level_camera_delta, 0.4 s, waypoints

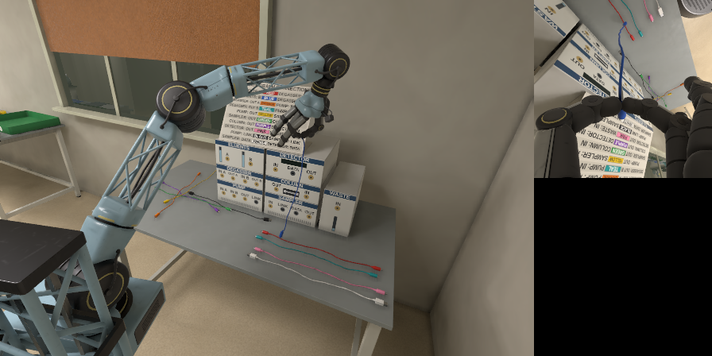R 135 297 942, -23 94 27, -89 -9 -44, 0, tips 0 -14 158, 30 94 176, 0 8 162, -30 94 176. Base. Camera 774, 2 45 89, 100 -4 0

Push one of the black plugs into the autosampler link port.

R531496404500500500500t500513493i500498501m500479485r500497501 B499500500
